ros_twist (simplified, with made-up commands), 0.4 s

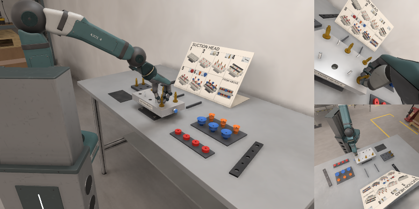R 262 -362 106, 0 0 -100, 46 -89 0, 3, tips 16 38 124, 24 57 126, 7 56 125. Base. Camera -639 -385 511, 90 4 -43, 4 -100 -1

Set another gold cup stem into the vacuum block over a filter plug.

twist: {linear: {x: 0.000, y: 0.000, z: 0.000}, angular: {x: 0.00, y: 0.00, z: 0.00}}
gripper: {position: 0.011}
thumb: {thumb_x: -0.003, thumb_y: -0.033, thumb_z: 0.007}
index: {index_x: 0.004, index_y: 0.024, index_z: 0.004}
middle: {middle_x: 0.001, middle_y: 0.023, middle_z: 0.004}
cmd_vel: {linear: {x: 0.000, y: 0.000}, angular: {z: 0.000}}
